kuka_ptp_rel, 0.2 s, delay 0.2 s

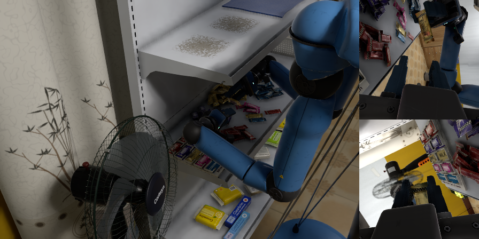R joints 22 4 100 72 -100 23, 491 -158 853, 27 90 -34, -28 -26 -92, 27. L joints -5 0 104 74 -91 -10, 429 -28 864, -2 -96 -28, -42 -24 87, 37. Torso joints 581. Base. Camera -126 999 1669, 49 -65 -57, -82 -57 -5

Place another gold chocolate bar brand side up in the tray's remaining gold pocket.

R: PTP_REL {A1 -3.04, A2 -1.18, A3 -2.03, A4 6.41, A5 1.00, A6 -6.43}
R: GRIP(17.0)
L: PTP_REL {A1 -0.13, A2 1.15, A3 -4.49, A4 5.75, A5 -0.70, A6 5.02}
